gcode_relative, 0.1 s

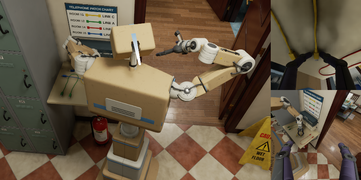R 248 -125 587, 48 64 -60, 84 -53 12, 126, tips 0 -74 146, 0 74 147. L 300 319 18, -16 -25 -96, 85 -52 0, 19, tips 0 18 146, 0 -18 147. Base. Camera -798 -248 1383, 64 18 -74, 32 -95 4

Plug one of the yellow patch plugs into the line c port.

T2 G91 G1 X0.0 Y0.0 Z0.0 A0.0 B0.0 C0.0 S10.3
T2 M100 (thumb) 0.0 -1.7 0.0
T2 M100 (index) 0.0 1.5 0.0
